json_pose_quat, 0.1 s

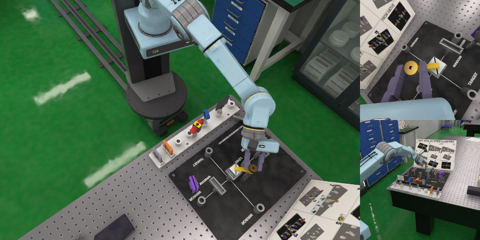R 867 10 135, 68 -39 -62, -50 -86 0, 30. Camera 1010 -309 860, -44 22 -87, 40 92 3
{"arm": {"position": [0.867, 0.010, 0.135], "rotation": [0.112, 0.868, -0.235, 0.423], "gripper": 0.030}}

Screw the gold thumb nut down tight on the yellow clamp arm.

{"arm": {"position": [0.886, 0.000, 0.134], "rotation": [0.114, 0.867, -0.237, 0.423], "gripper": 0.029}}
